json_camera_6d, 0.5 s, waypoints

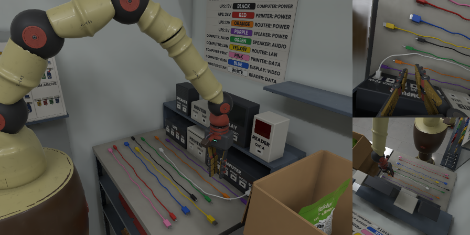R 154 203 973, 4 89 45, -78 -25 57, 22. Base. Camera 660, 0 -92 -40
{"arm": {"position": [0.154, 0.203, 0.973], "rotation": [-0.625, 0.369, -0.688, -0.780, -0.253, 0.573], "gripper": 0.022}, "base": [0.000, 0.000, 0.000]}

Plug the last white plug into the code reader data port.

{"arm": {"position": [0.047, 0.146, 1.103], "rotation": [-0.115, 0.455, -0.883, -0.993, -0.054, 0.101], "gripper": 0.022}, "base": [0.000, 0.000, 0.000]}
